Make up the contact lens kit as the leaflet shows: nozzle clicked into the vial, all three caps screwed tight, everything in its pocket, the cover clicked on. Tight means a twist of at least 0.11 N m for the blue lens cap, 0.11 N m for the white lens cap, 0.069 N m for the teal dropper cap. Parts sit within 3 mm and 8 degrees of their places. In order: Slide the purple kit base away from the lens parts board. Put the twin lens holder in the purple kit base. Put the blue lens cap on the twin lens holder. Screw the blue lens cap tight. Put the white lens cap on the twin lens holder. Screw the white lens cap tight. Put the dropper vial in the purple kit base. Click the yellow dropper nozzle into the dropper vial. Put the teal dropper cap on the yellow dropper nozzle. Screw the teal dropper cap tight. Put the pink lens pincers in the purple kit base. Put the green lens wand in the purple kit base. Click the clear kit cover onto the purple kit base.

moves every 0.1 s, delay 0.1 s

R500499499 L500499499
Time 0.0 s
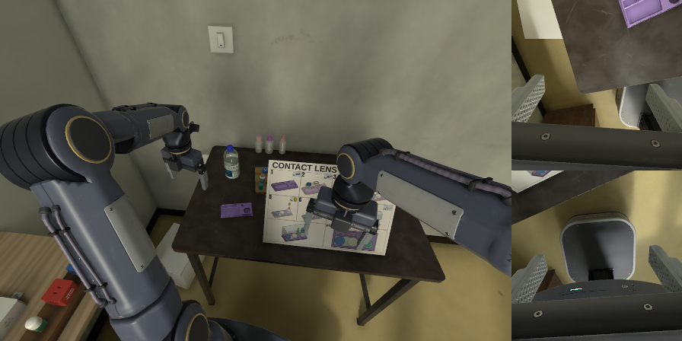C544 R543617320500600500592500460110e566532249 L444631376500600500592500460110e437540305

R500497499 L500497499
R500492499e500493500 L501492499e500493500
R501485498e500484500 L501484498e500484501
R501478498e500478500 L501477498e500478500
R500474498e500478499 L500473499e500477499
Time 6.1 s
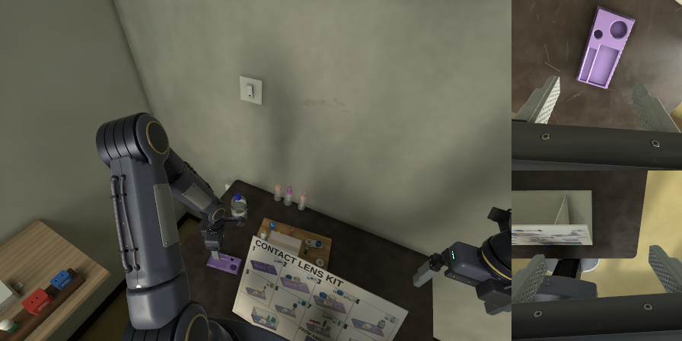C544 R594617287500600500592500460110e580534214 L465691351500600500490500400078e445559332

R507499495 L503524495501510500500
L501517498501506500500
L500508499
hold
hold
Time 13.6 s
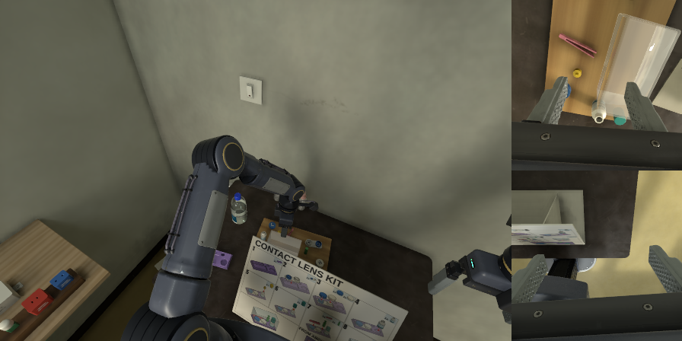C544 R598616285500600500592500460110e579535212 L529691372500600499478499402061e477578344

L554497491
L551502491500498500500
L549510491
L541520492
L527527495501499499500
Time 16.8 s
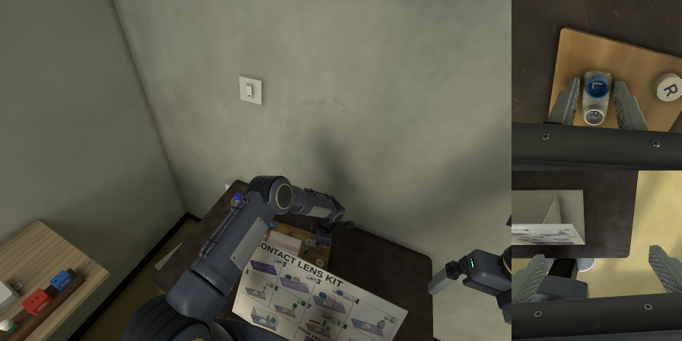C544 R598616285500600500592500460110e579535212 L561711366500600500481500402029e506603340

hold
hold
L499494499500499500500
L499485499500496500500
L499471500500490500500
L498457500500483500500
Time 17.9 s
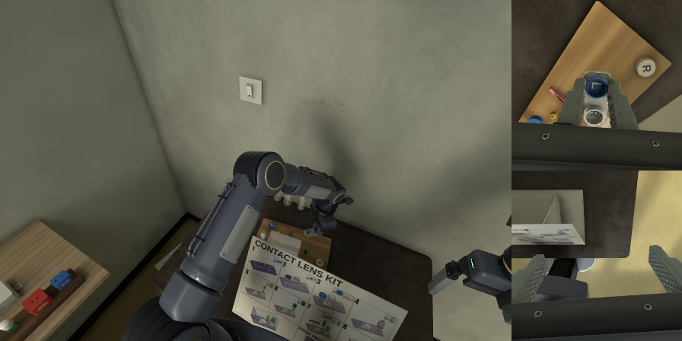C544 R598616285500600500592500460110e579535212 L554686367500600500524500403023e498581338

L446498509500467500500e473480501
L445503508500466501500e475484501
L446504508500465501500
L445504508500464500500
L446503508500464500500
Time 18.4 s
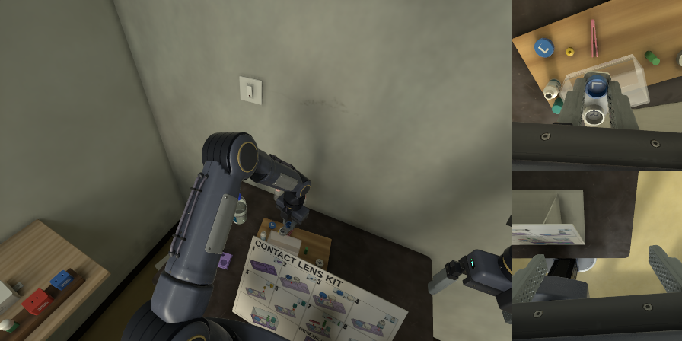C544 R598617285500600500592500460110e579535212 L526685372500600500575500434023e484570338

L445504509500463500500
L447504509500464500500
L445504508500463500500
L445503505500464501500
L445504500500464501500
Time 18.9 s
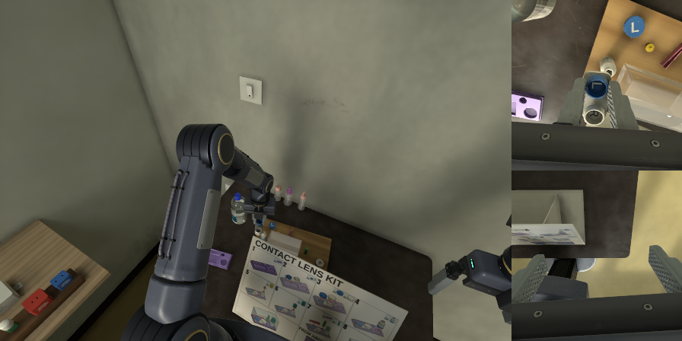C544 R598617285500600500592500460110e579535212 L499687376500600500600500495023e472565338

L447504495500465500500
L447504487500465500500
L450503479500466500500
L453503473500467500500
L455504469500468500500
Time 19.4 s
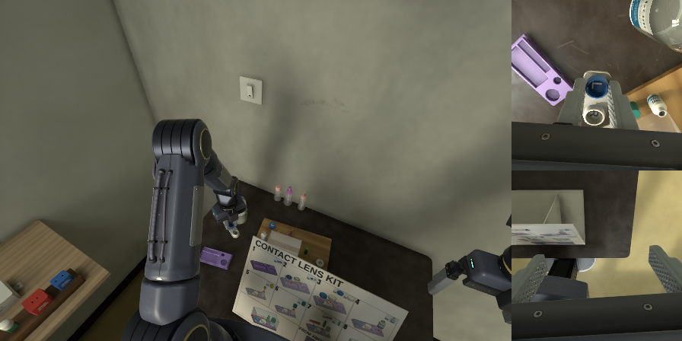C544 R598616285500600500592500460110e580535212 L471690372500600500583500556023e462562336

L458509469500471501500
L461517470500473501500
L468525475500476500500
L478531482500480500500
L488529490500485500500
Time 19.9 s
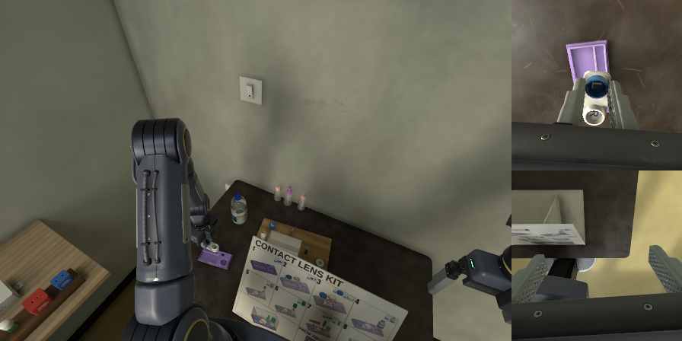C544 R598616285500600500592500460110e579535212 L450697358500600500543500590023e453563337

L496521496500491500500
L499511499500496500500
L500505499
L500501499501499500500
L500499499
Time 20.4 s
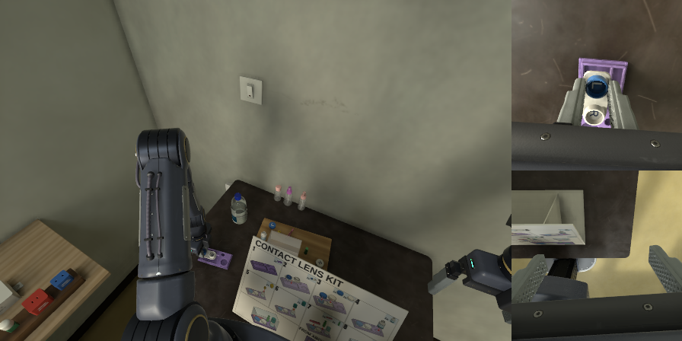C544 R598616285500600500592500460110e580535212 L447707355500600499529501596023e450571342

hold
L500501499
L501505499
L501509499
L501510499
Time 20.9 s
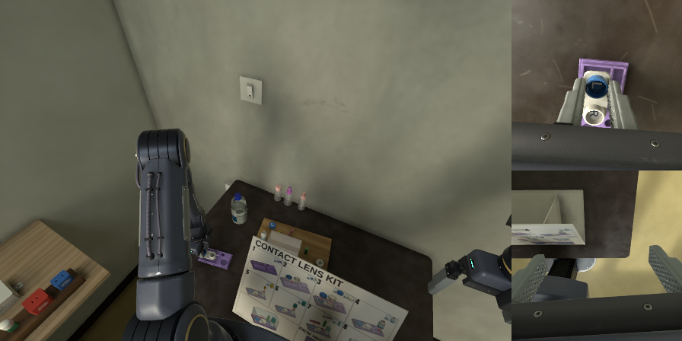C544 R598616285500600500592500460110e580535212 L447708355500600500528500596023e450572342

L501509499
L500507499
L499504500
hold
L500500499
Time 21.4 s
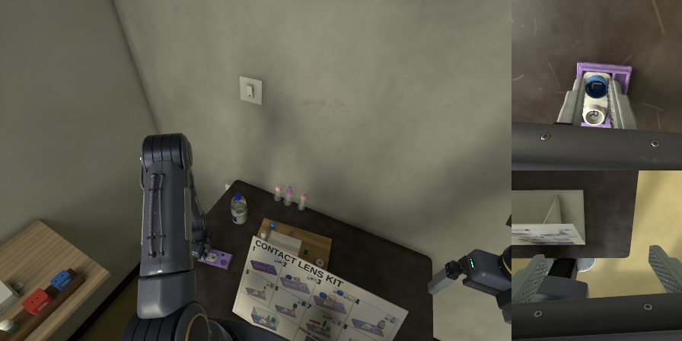C544 R598616285500600500592500460110e580535212 L447712355500600500528500596023e450576344

hold
hold
L500500499500501500518
hold
L500499499
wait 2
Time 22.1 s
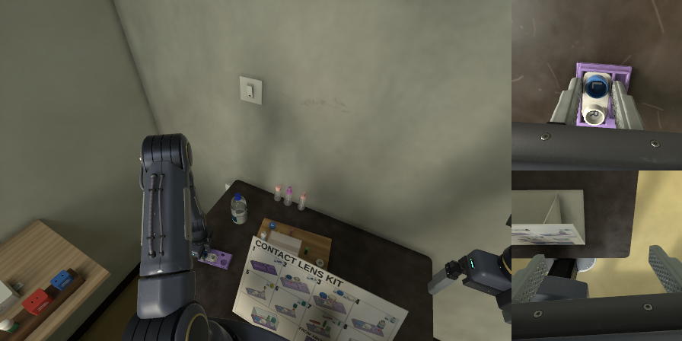C544 R598616285500600500592500460110e580535212 L448712355500600500529500596039e450576344

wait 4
L500499499
L500493499
L500483499
L502469500
L507456503
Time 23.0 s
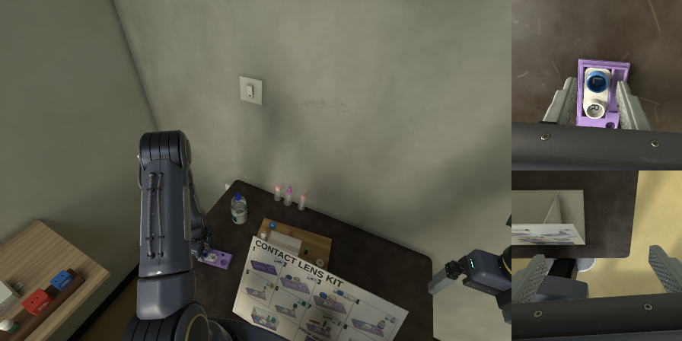C544 R598616285500600500592500460110e580535212 L448706355500600500529500596041e451570341

L518453508
L531462515500499500500
L543475521e532486489
L549489524e534499498
L550498524e537508503
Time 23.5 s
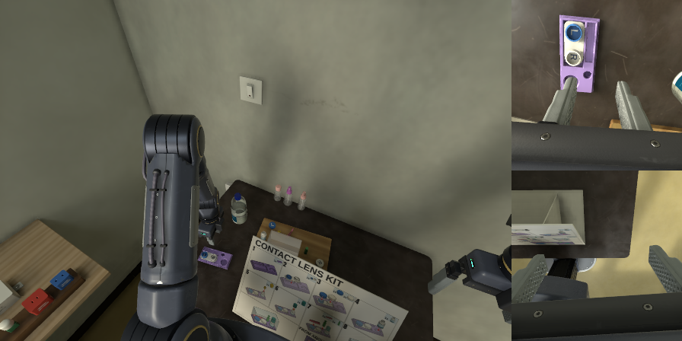C544 R598616285500600500592500460110e579534212 L462689362500600500528500596041e461558333

L553500525e539511504
L551501524e536513504
L550501524e533515503
L551501525500499499500e533517503
L551501525e531519503
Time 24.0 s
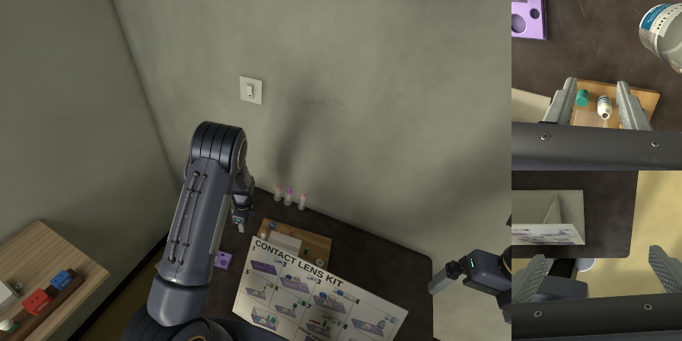C544 R598616285500600500592500460110e579534212 L489690375499600500528500596041e480563335

L550505524
L549513523
L539521519
L527529513
R499499499 L514530507
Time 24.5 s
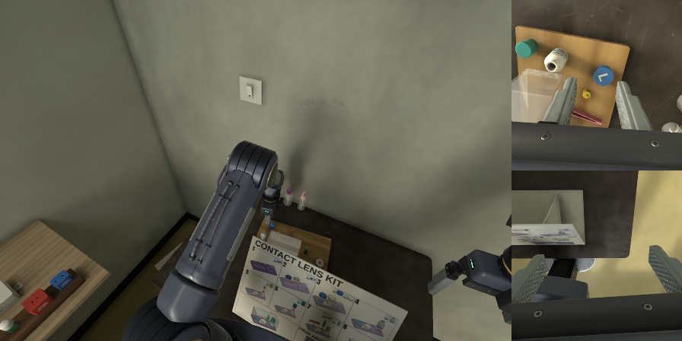C544 R598617285500600500592500460110e579535212 L513697387500600499527501596041e496578337

L506524503
L501514501
hold
hold
hold
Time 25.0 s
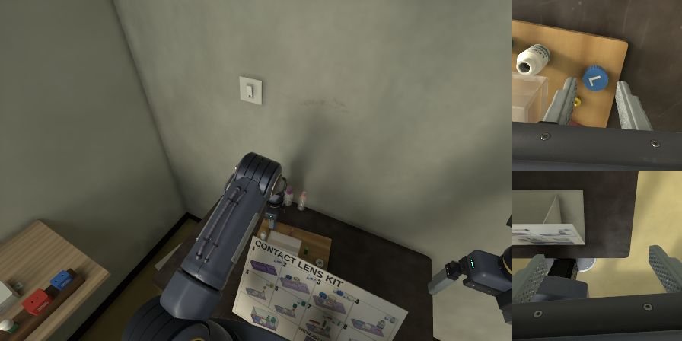C544 R598617285500600500592500460110e579535212 L516706389500600500527500596041e499588340

L499503498
L500508498
L500511498
L500511499501500500500
L500510499
L499507499
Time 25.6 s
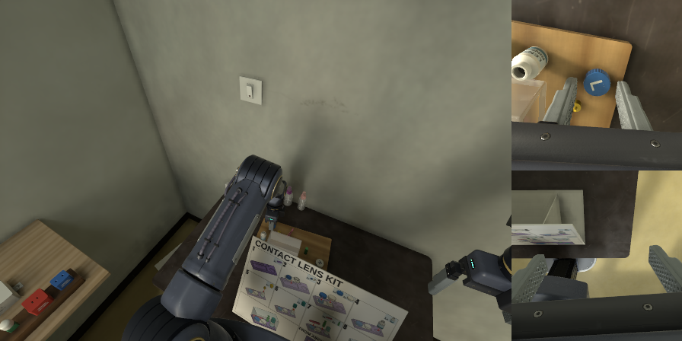C544 R598617285500600500592500460110e579535212 L516710388500600500527500596041e499591341

L499502500
hold
hold
L500500500500500500478
hold
L499499499
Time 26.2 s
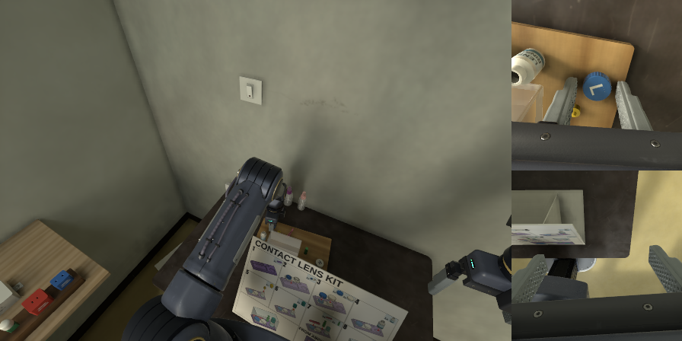C544 R598617285500600500592500460110e579535212 L516712388500600500527500596041e500592341

hold
hold
hold
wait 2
L499494500500499500500
L499484500500498500500
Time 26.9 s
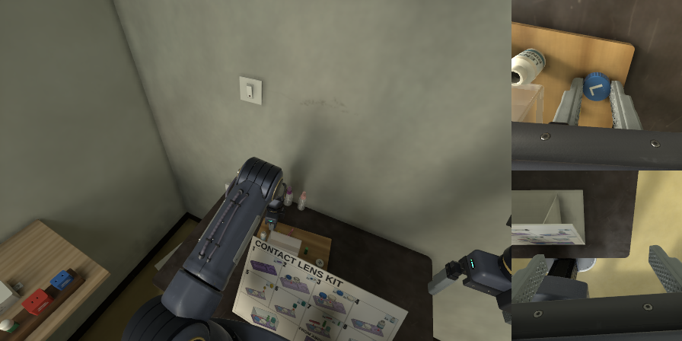C544 R598617285500600500592500460110e579535212 L516712388500600500527500596029e500592341

L497469498500495500500
L492456495500492500500
L481455490500489500500
L466462483500487500500
L455477478499486500500
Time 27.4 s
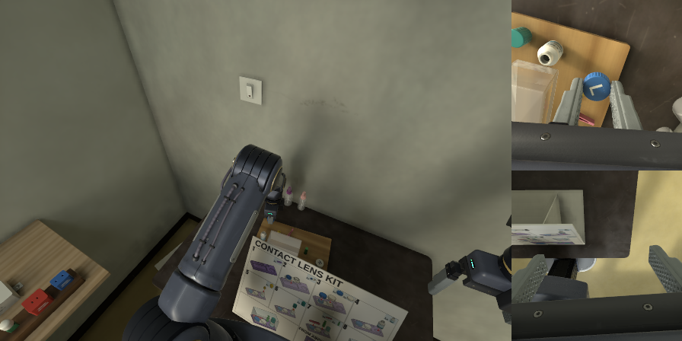C544 R598617285500600500592500460110e579535212 L512696386500600501517499599029e497578337

L451490476499486500500
L449498474499485500500
L448500474500485500500
L448500475500485500500
L447501474500484500500
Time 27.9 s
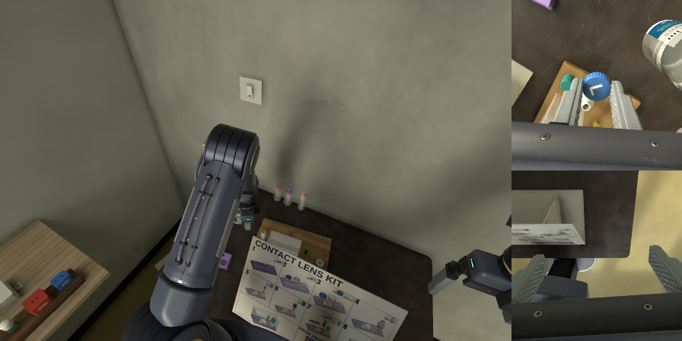C544 R598617285500600500592500460110e579535212 L487690374500600500490500600029e485564334

L448501474500485500500
L448501474499485500500
L449505474499485500500
L450513475500486501500
L460521480500489501500
